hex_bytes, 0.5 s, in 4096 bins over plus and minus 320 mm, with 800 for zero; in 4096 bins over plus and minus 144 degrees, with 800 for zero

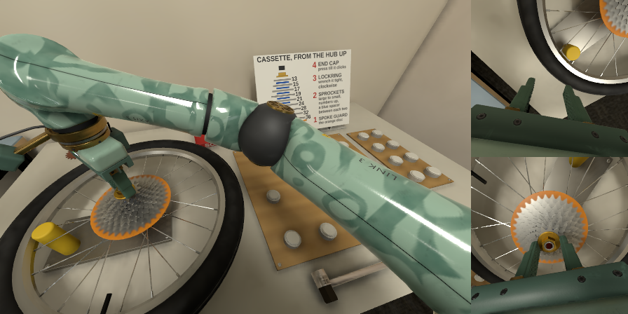R -230 284 217, 0 100 -1, -84 0 54, 35. L -455 236 142, -1 100 0, 80 1 -59, 50. Base. Head -14 43. Camera 442, 0 68 73, 100 0 0

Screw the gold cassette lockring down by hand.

8007FF7FF80180446AADF8008008008008008008C3800800800800800
